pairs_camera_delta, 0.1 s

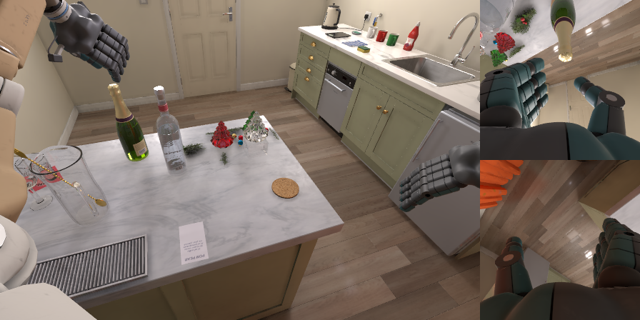R 516 111 584, 0 76 65, -89 -30 35, 156, tips 0 -96 181, 43 93 184, 14 93 184, -14 93 184, -43 93 184. L -421 -308 757, 12 29 95, -97 -17 17, 58, tips 0 44 180, 43 -40 183, 14 -40 183, -14 -40 183, -43 -40 183. Camera 655, 0 -75 -66

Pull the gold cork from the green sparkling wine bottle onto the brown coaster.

R: position x=+0 y=+0 z=+0 rotation rx=+0.1 ry=+0.0 rz=+0.1 | L: position x=+2 y=+3 z=+4 rotation rx=-0.7 ry=-0.4 rz=-1.0 grip=+1 thumb thumb_x=+0 thumb_y=+0 thumb_z=+1 index index_x=+0 index_y=+0 index_z=+0 middle middle_x=+0 middle_y=+0 middle_z=+0 ring ring_x=+0 ring_y=+0 ring_z=+0 little little_x=+0 little_y=+0 little_z=+0
